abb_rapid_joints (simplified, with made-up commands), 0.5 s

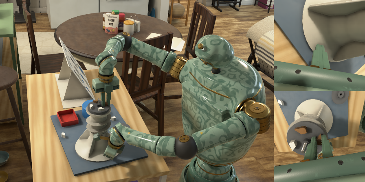R joints 129 48 -103 101 -110 114 -69, 510 -251 259, 0 0 -100, -99 13 0, 13. L joints 90 -5 -94 60 111 -67 32, 541 -155 37, 0 -44 -90, -74 -61 30, 0. Torso joints 231. Base. Camera 1144 952 1126, -48 -72 -51, -85 53 5
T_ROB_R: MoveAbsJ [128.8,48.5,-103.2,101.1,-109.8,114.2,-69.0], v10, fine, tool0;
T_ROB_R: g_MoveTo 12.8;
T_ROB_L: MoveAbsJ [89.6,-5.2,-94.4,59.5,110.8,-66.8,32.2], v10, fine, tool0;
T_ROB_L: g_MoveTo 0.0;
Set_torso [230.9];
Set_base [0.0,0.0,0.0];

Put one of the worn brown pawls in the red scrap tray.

T_ROB_R: MoveAbsJ [137.0,48.4,-106.0,93.8,-109.5,122.4,-80.9], v150, fine, tool0;
T_ROB_R: g_MoveTo 7.1;
T_ROB_L: MoveAbsJ [89.5,-5.3,-94.4,59.3,110.8,-66.8,32.1], v10, fine, tool0;
Set_base [0.1,0.0,0.0];
